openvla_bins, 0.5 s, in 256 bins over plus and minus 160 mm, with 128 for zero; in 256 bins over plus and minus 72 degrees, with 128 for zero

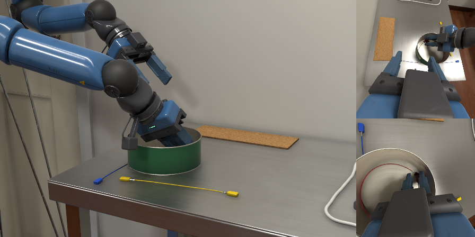R 19 69 1105, 59 65 48, 76 -26 -59, 20. L -55 -89 1211, 60 74 -30, -63 22 -75, 70. Camera 389, -2 -96 -27

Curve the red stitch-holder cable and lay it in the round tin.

123 119 121 129 138 131 55 128 128 128 128 128 128 191
